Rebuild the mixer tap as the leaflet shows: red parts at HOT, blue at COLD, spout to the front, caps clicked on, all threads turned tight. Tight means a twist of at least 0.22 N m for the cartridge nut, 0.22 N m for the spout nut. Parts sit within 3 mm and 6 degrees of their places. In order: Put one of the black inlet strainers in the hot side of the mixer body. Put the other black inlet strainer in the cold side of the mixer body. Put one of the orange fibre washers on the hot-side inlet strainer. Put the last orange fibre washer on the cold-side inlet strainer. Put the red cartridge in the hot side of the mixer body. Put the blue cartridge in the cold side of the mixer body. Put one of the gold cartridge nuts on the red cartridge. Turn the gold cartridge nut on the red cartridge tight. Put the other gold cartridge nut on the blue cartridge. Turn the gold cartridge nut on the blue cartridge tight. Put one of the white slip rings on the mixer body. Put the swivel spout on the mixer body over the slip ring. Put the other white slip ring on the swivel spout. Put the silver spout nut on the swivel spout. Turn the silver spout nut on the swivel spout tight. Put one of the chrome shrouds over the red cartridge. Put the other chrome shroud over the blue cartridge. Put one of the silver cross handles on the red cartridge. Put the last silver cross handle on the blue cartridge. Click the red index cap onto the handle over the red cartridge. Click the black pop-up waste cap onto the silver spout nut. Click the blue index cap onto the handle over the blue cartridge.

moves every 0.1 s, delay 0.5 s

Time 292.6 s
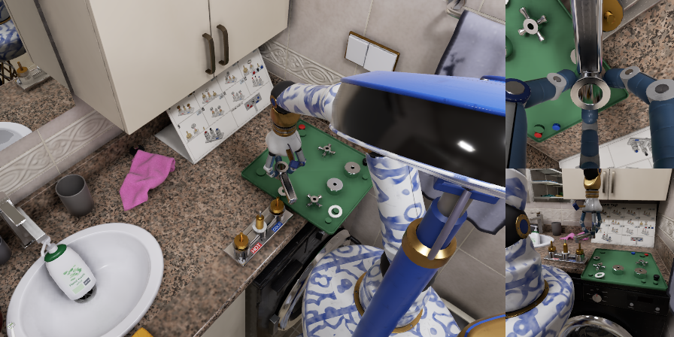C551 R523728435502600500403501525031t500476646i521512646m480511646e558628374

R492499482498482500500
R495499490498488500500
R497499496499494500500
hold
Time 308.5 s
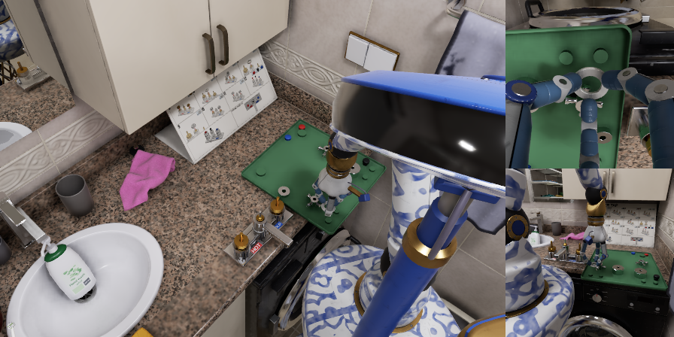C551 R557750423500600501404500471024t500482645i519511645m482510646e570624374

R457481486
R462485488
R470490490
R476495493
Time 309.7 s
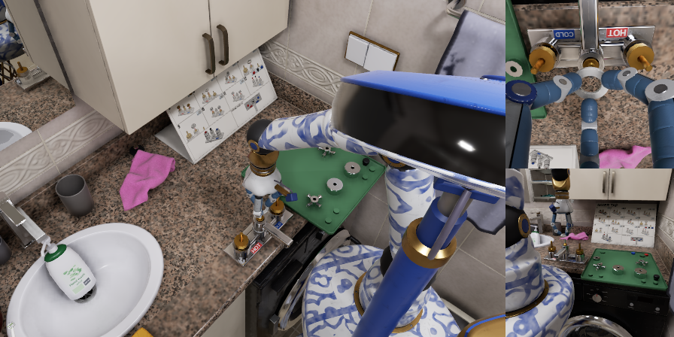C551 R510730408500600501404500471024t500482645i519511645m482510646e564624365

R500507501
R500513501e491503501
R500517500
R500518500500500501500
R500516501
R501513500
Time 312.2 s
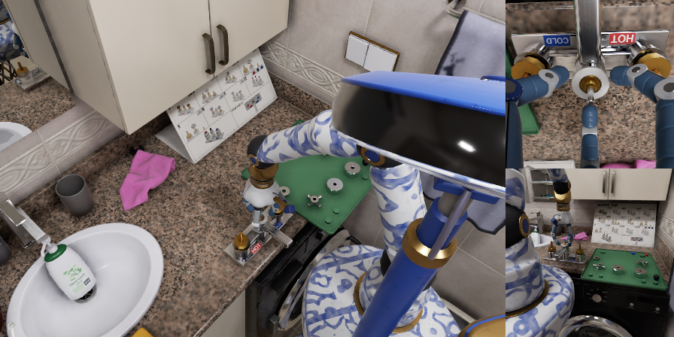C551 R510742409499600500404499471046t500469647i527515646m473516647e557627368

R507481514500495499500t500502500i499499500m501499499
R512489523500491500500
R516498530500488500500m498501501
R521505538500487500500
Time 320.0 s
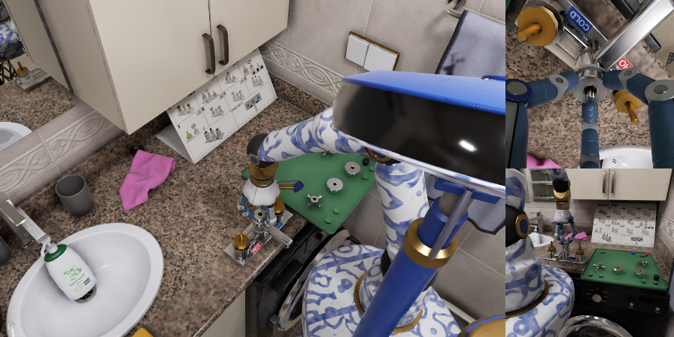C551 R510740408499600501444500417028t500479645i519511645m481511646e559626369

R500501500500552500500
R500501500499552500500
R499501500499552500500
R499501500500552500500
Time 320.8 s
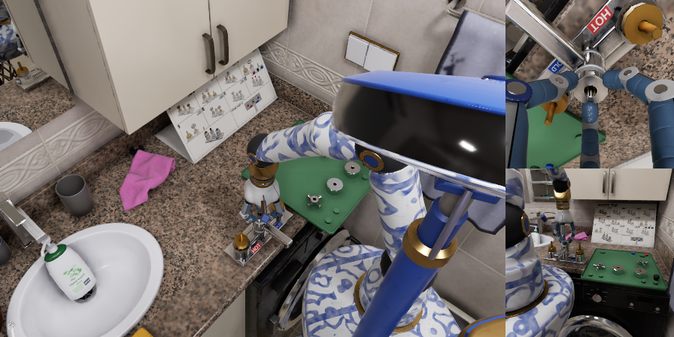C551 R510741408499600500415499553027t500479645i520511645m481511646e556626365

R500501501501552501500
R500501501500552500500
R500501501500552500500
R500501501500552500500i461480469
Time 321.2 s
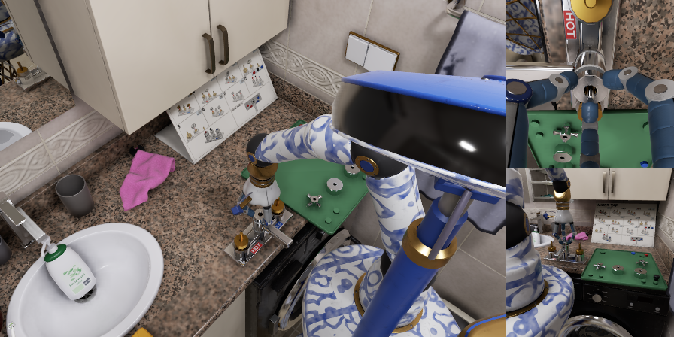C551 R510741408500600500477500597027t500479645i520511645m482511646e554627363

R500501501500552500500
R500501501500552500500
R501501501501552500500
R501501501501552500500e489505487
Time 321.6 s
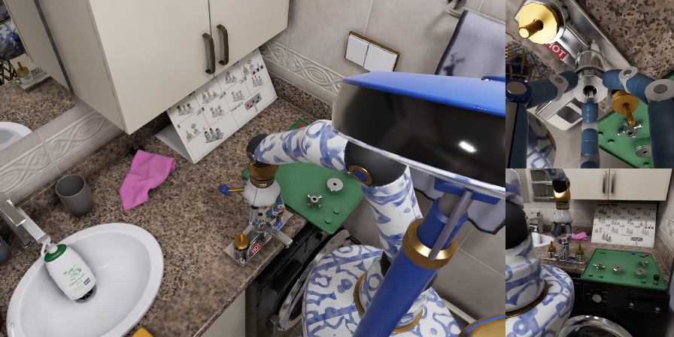C551 R510741408500600500551500586027t500479645i520511645m482511646e551627360

R501501501501552500500
R501501501500552500500
R501501501500549500500t500525486i469483479m531481478
R501499501500531500500t500509497i488493495m512493495
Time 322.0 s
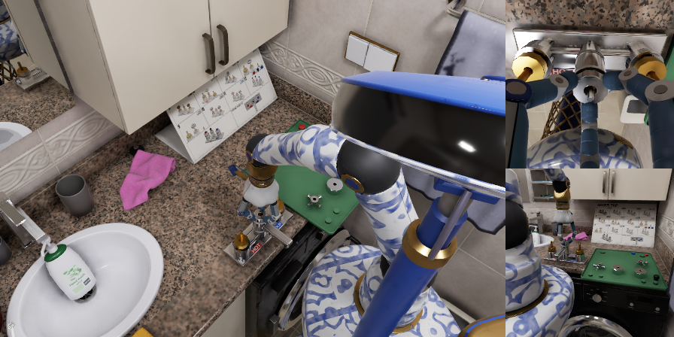C551 R510741408500600500597500526027t500479645i519512645m481511646e548628357

R501498500t500499500i501500500m500500501
Rt500499500m499500500
R501499500500497500500t500499499i501501499m499500499
R501500500500479500500t500499499i501501499m499501499
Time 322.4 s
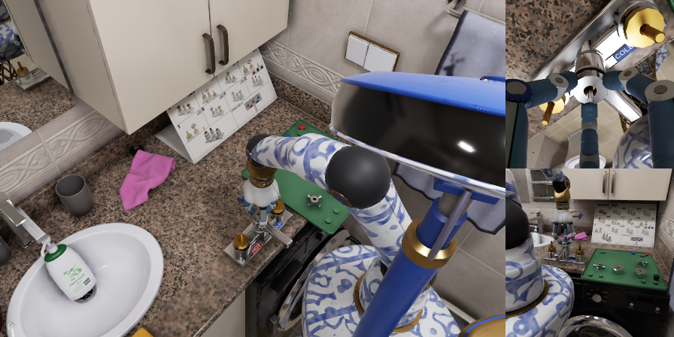C551 R510741408500600500588500452027t500479645i519512645m481510646e544631352

R500500500500459500500t500497499i503502500m498502499
R500499500500450500500
R500499500500448500500t500498500i501501501
R500500500500448500500i501500501m498502501
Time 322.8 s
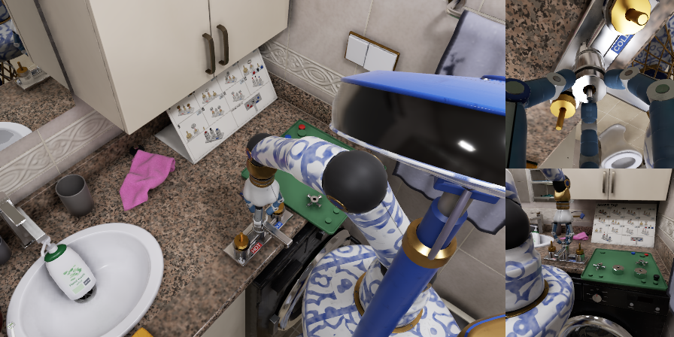C551 R510740408500600500578500437033t500476646i521512646m479511647e542631350

R500500500500449500500t500499501i502500501e507497508
R500500500500449500500t500499501
R500500500500449500500t500499501
R500500500499448500500m499500500
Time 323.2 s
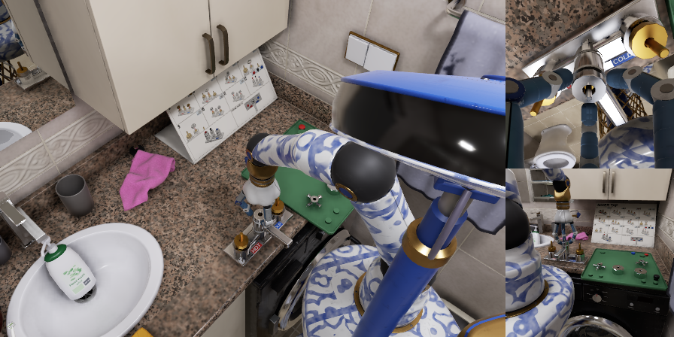C551 R510740408500600500600500491038t500473645i523514646m477513646e546630353

R500499500499449500500t500499500
R500499500500449500500
R500500500500449501500
R500500500500449500500
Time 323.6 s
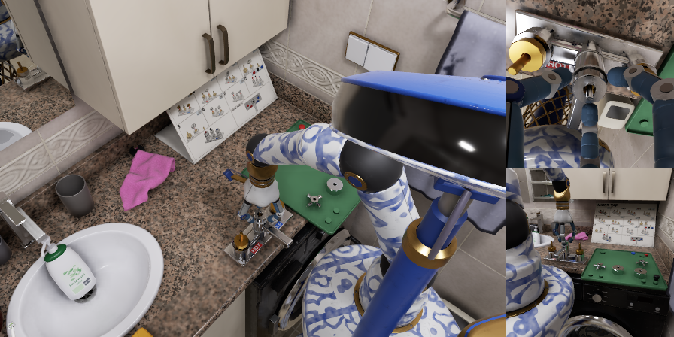C551 R510741408500600501577500563041t500471646i525514647m475514647e550628357

R500500500500449500500e503500504
R500500500499449500500
R501500500499449500500
R501500500500448500500
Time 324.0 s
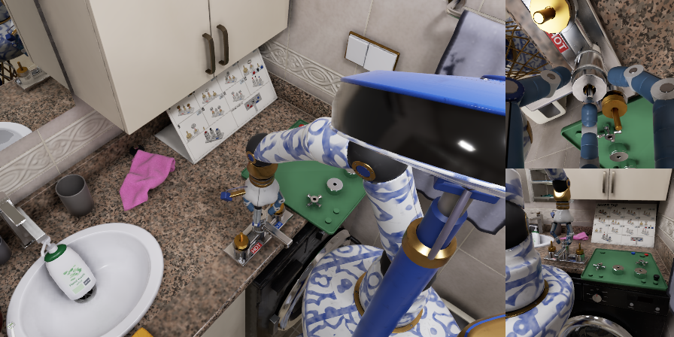C551 R510740408500600501511499599042t500470646i525514647m474514647e553627361

R500500500500448500500
R499499500500449500500
R500499500500449500500
R501500500500448500500
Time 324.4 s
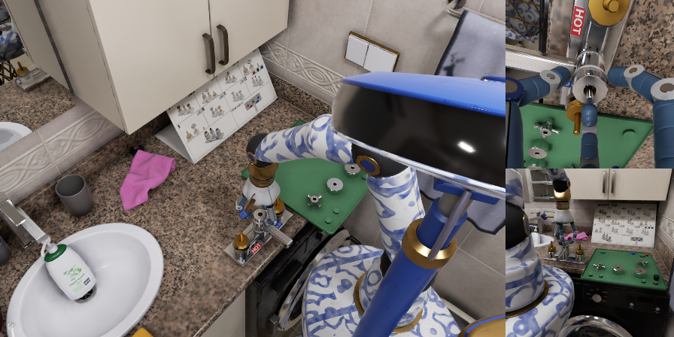C551 R510740408499600500439500579042t500470646i525514647m474514647e555627363

R500500500500449500500
R500500500500449500500e501500502
R500500500500448500500
R500500499500449500500
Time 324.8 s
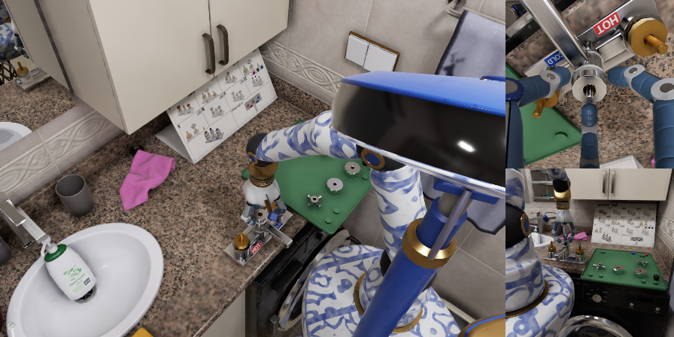C551 R510740408500600500401500514042t500470646i525514647m474514647e557626366

R500500500500449500500
R500500500500449500500
R500500500500449501500t500502500i498499500m503499500
R500499500500449501500t500505500i496498500m505497500
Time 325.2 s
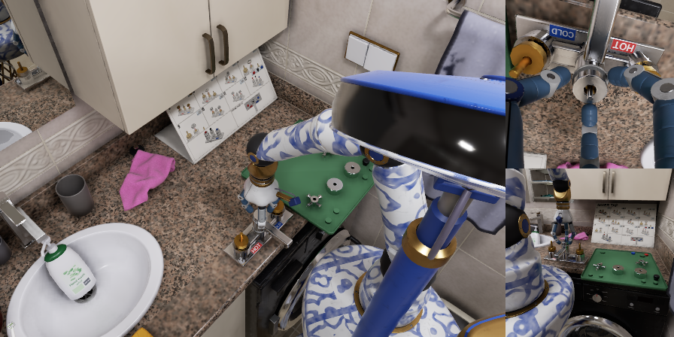C551 R510740408500600500419500441042t500470646i525514647m474514647e558626368

R500499500500452500500i496498500
R500500500500470500500t500505500i496498500m505497500
R500500500500489500500t500505500i496497500m505497500
Rt500501500i499499500m501500500
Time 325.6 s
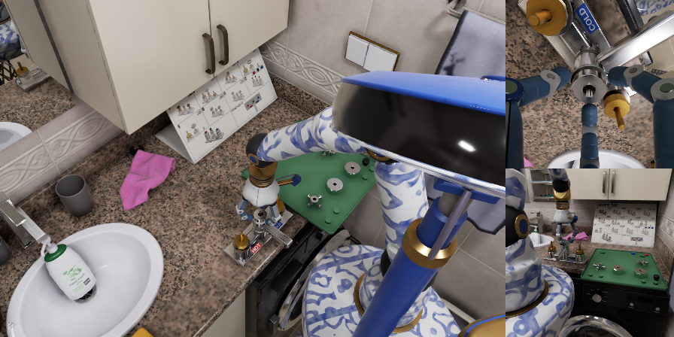C551 R510740408500600500483500401042t500470646i525514647m474514647e559626370

Rt500513495i483490492m517491491
R500500500500504500500t500525486i469482478m532482477
R500500500500521500500t500534478i460477465m540477464
R501500500500541500500t500533479i461477466m539478466
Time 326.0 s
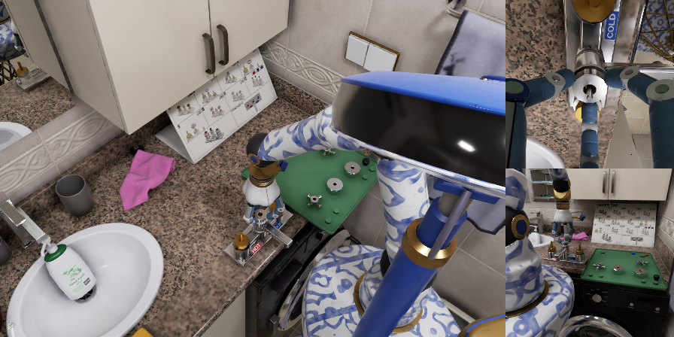C551 R510740408500600500538500407033t500475647i521513647m479512647e561626372

R501499500500550500500t500532480i461478467e495500493
R501499500500552500500m538477467
R501499499500551500500
R501499499500551500500
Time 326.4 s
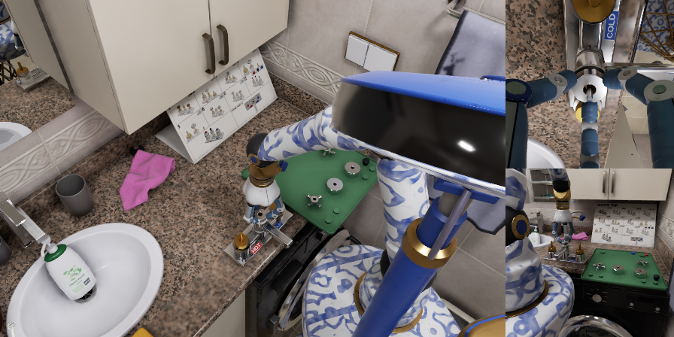C551 R510741408500600500533500405028t500478646i520511646m481511646e561626372

R500499499499551500500
R500499499499552500500
R500499499500552499500
R500499499500552499500
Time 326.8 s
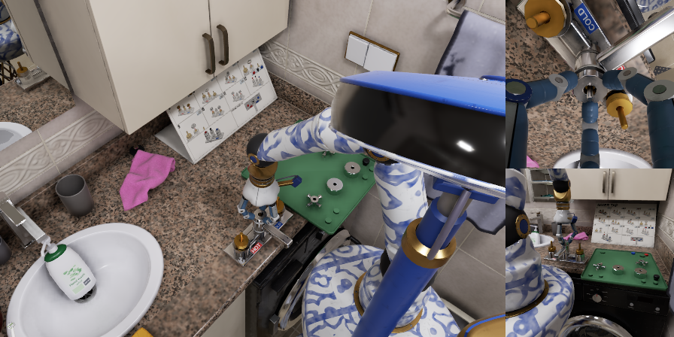C551 R510741408499600500461500408028t500478645i519511646m481511646e559626370

R500499499500552500500
R501499500500551500500e495500493
R500499499500551500500
R500499499500551500500
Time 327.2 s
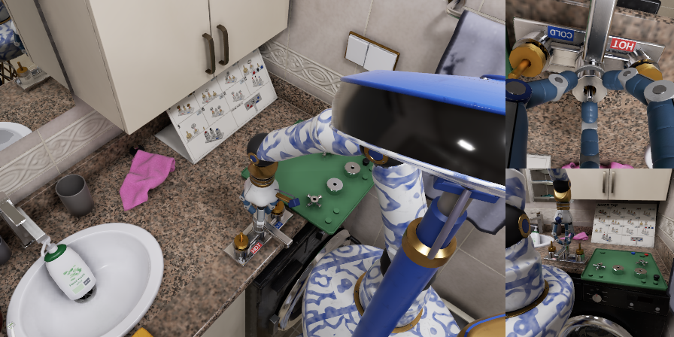C551 R510741408499600500408499461028t500478645i519512646m481511646e558626368

R500499500500552500500
R500499500500552500500
R500499500500552500500
R500499500500551500500
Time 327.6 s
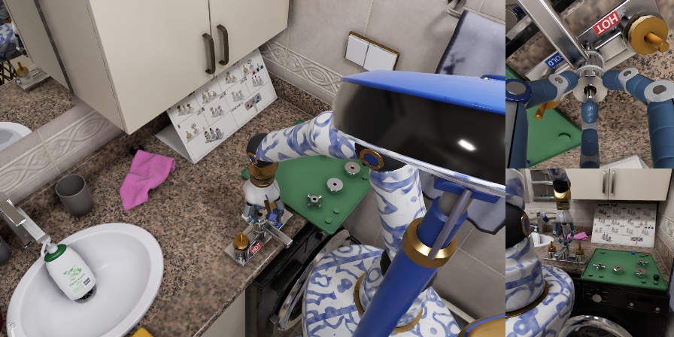C551 R510741408500600500407500536028t500478645i519512646m481511646e556626366

R500500500500552500500
R500500500500552500500e494502491
R500499500500552500500
R500499500500551500500
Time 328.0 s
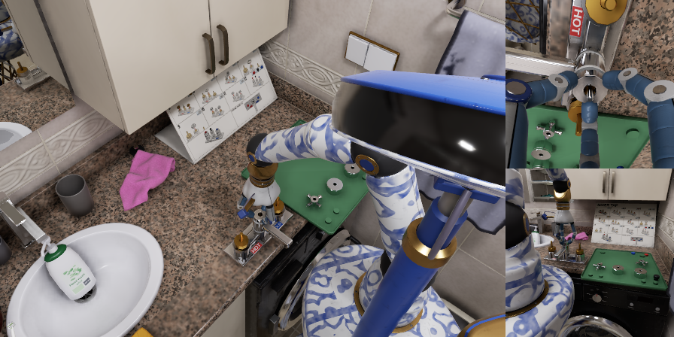C551 R510741408500600500458500591028t500478645i519512646m481511646e554627364

R500500500501552500500
R500500500501551500500
R500499500500552500500
R501500500500552500500e489504488
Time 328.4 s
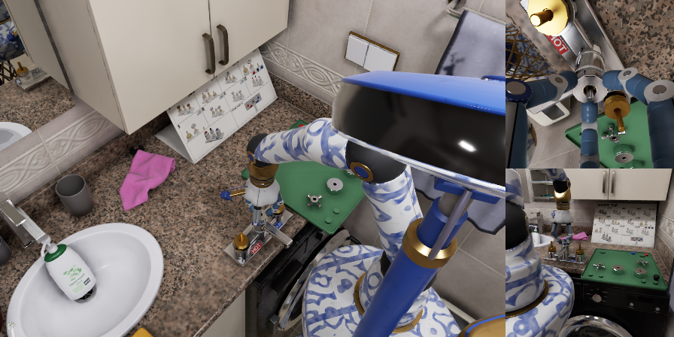C551 R510741408499600500533500594028t500478645i519512646m481511646e552627361

R501500500500551500500
R501499500500551500500
R501500501500551500500
R501500501500548500500t500525486i469482478m531482478
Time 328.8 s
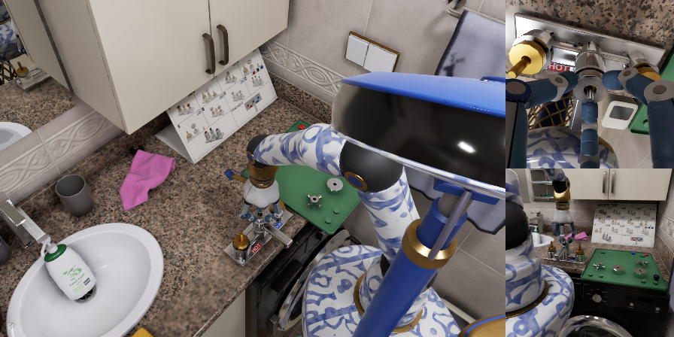C551 R510741408499600500590500544028t500478645i519511646m481511646e550628357

R501499500500530500500t500509497i488493495m512493495
R501499500500511499500t500499500i501500500m501500500
Rt500499500m499501500
R500499501500496500500t500499499i501501499
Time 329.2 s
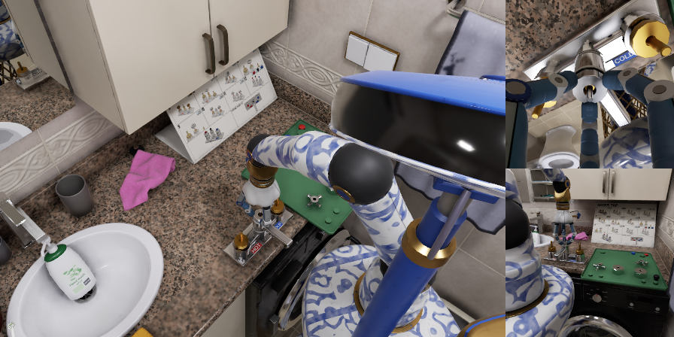C551 R510741408499600500595501469027t500478645i519511646m481511646e545630353

R500499501500478500500t500499499i501501499m499501499
R501500500500460500500t500497500i503502500m498502500
R501500500500451500500t500497500m498502499
R500500500500449500500
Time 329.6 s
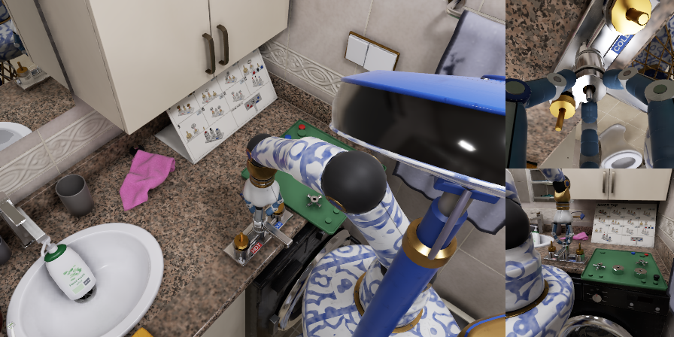C551 R510741408500600500578500437031t500476646i520512646m480511647e542632350

R499499500500449500500i502501500m498501500
R500499499500449500500t500499501
R500500500500448501500e508497507
R500500500500449500500t500499501i501500501m499501501
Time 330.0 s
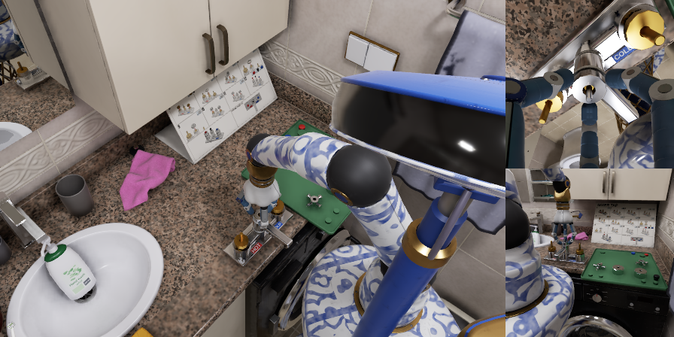C551 R510741408500600500596500472036t500473646i522513646m477513646e544630352

R500500500500449500500
R500499500499450500500
R501500500499449500500
R500500500500448500500
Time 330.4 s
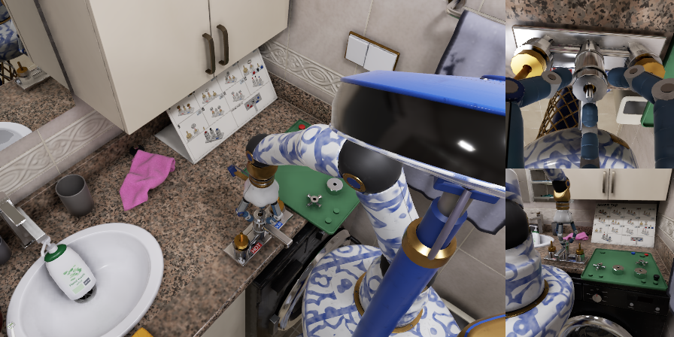C551 R510741408500600500588500547041t500472646i524515646m476514646e549628357

R500500500500449500500
R500499500500449500500
R500500500500449500500
R500500500500450500500
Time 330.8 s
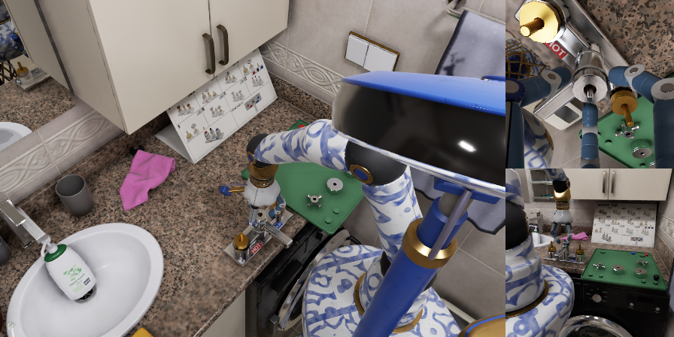C551 R510741408500600500531500595043t500471647i525515647m475515647e552627360

R500500500500450500500e502500503
R500499500499449500500
R500500500500448500500
R500500501500449500500
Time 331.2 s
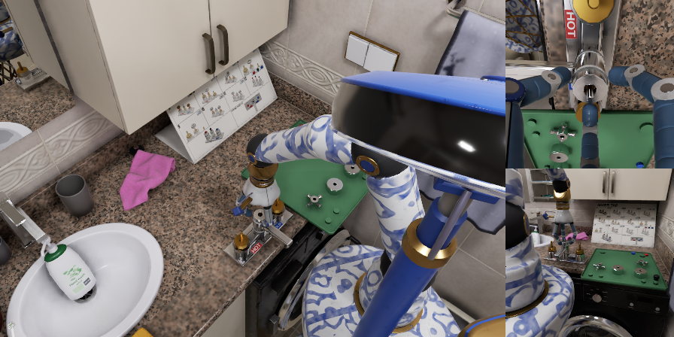C551 R510741408499600500456499590043t500471647i525515647m475515647e554627363

R500500500500449500500
R500499500500449500500
R500499500500449500500
R500500500500449500500
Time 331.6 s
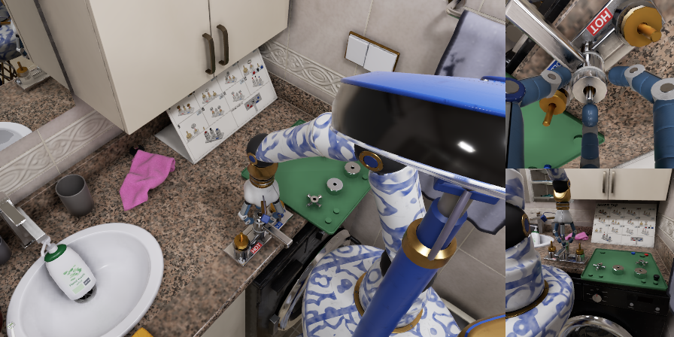C551 R510741408499600500406500535043t500471647i525515647m475515647e556626365

R500500499500448500500
R501500499500449500500
R501500500500450500500e501500502
R500500501500449500500t500503500i497498500m503498500
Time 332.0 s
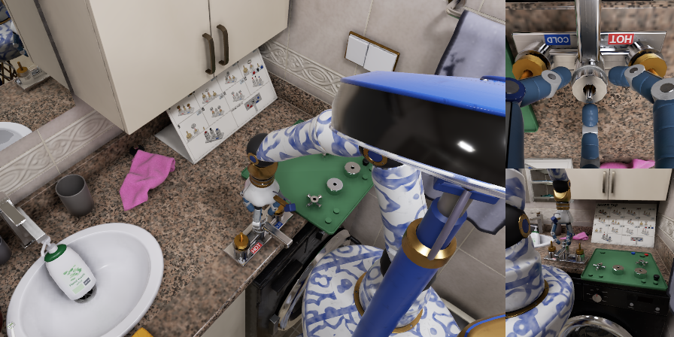C551 R510741408499600500408500461043t500471647i525515647m475515647e558626368

R499500500500449500500t500505500i495497500m505497500
R500500500500452501500t500505500m505497500
R501500500500470501500t500505500i495497500m505497500
R501499500500489500500t500503500i495497500m505497500
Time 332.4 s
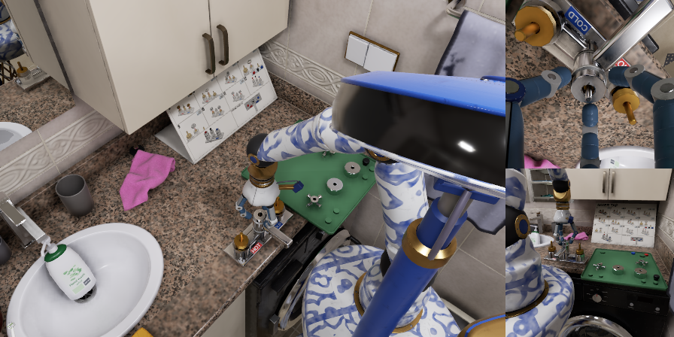C551 R510741408500600500462500408043t500471647i525515647m475515647e560626370

Rt500507497i492495496m509495496
Rt500520490i476486485m525486484
R500500500500504500500t500532481i464479471m538479470
R500500500500522500500t500534478i461477466m540477465
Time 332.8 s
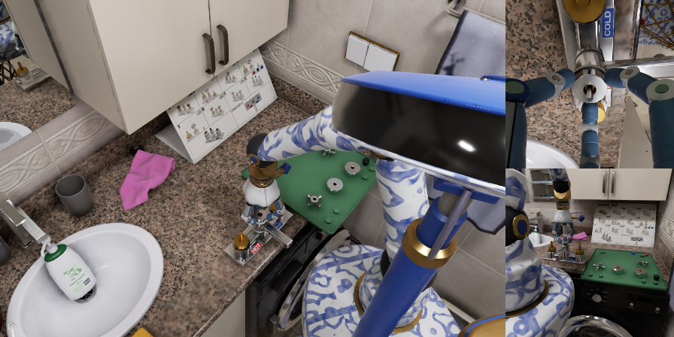C551 R510741408499600500531500405033t500475647i522512647m479513647e560626371

R500499500500540500500m539477466
R500499499500550500500t500530482i464480471m536478471
R500499499500551500500t500532480i461478467m538476467
R500499499500551500500
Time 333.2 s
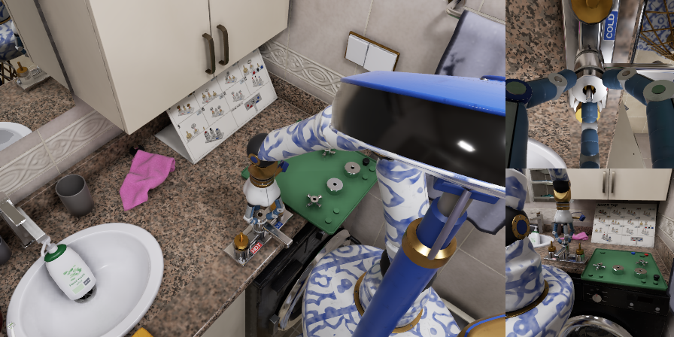C551 R510741408500600500534500406029t500477646i519511646m481511647e561626372

R500499500500551500500
R500499500500552500500e495500493
R500499500500552500500
R500499499500551500500
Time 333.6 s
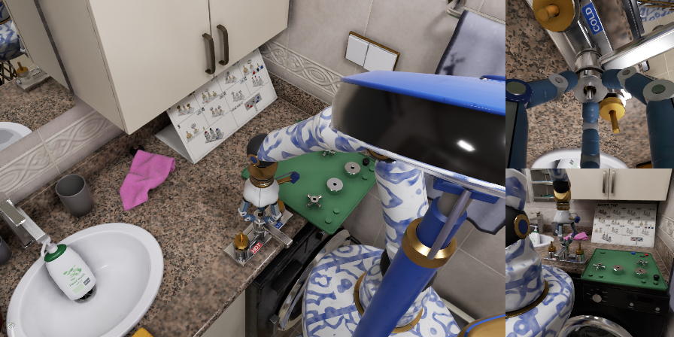C551 R510741408499600500476500403028t500478646i519510646m482512646e560626371

R500499500499551500500
R500499500499551500500
R500499500500551500500
R500499500500551500500
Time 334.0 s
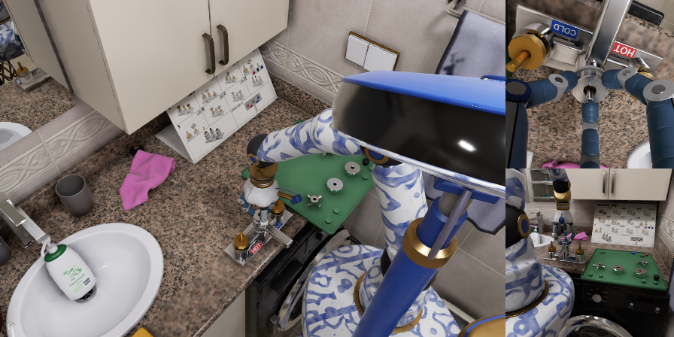C551 R510741408499600500415500447028t500478646i519510646m481511646e558626368

R500499500500552500500
R500499500500552500500e494501492
R500499500500551500500
R500499500500551500500
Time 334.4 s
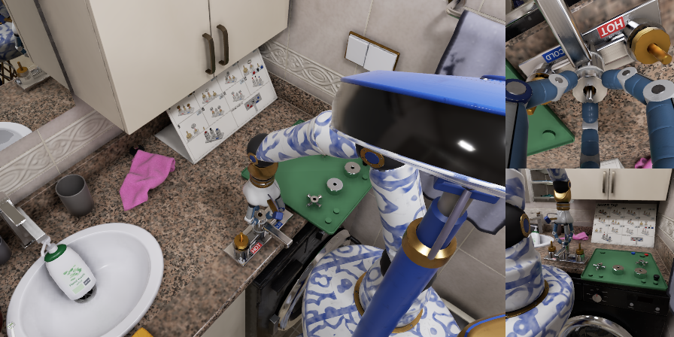C551 R510741408499600500401499511028t500478646i519511646m481511646e557626367

R500499500500551500500
R500499500500551500500
R500499500500552500500i460479467
R500499500500551500500
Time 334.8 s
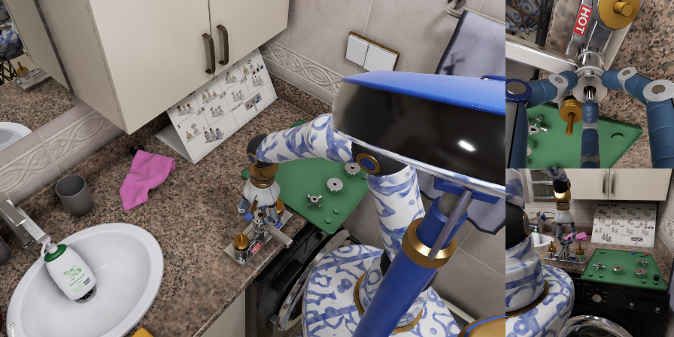C551 R510741408499600500444499583028t500478646i519511646m481511646e555627364

R501499500500551500500
R501499500500552500500e492503490
R501499500500552500500
R501499500500552500500
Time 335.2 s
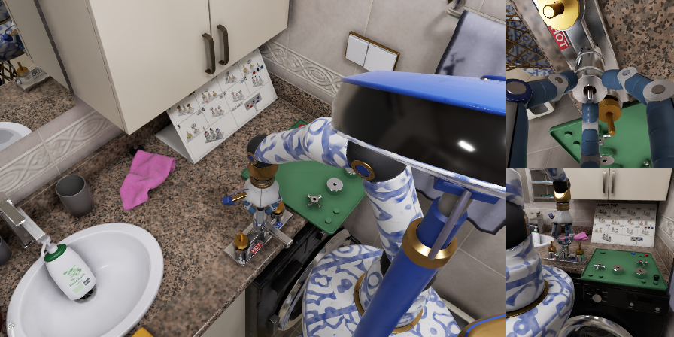C551 R510741408499600500517500599028t500478646i519511646m481511646e553627362

R501499500500551500500
R501499500500551500500
R501499500500551500500
R501499500500551500500e487507486
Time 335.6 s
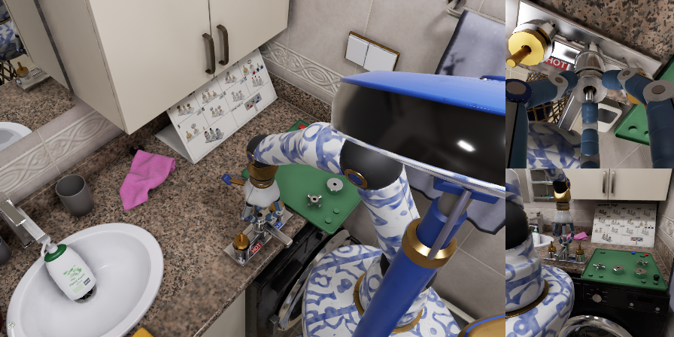C551 R510741408499600500581500559028t500478646i519511646m481511646e550628358

R501499500500548500500t500525486i468482478m531481477
R500499500500530500500t500509496i488493494m512493494
Rt500499500i500500501m500500501
R500499500500502500500t500499500i501501500m499500500
